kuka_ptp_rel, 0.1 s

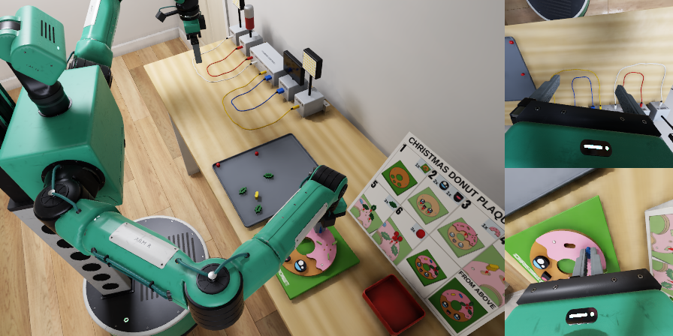R joints 95 45 -102 85 -86 82 -53, 664 -298 41, 0 0 -100, 100 5 0, 8. L joints 147 69 -123 123 116 -98 49, 421 353 260, 0 0 -100, 0 100 0, 110. Torso joints 565. Base. Camera 425 -756 925, 9 63 -77, 98 -21 -6

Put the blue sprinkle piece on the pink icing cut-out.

R: PTP_REL {A1 0.00, A2 -0.11, A3 0.01, A4 -0.14, A5 0.07, A6 0.08, A7 -0.03}
R: GRIP(17.9)
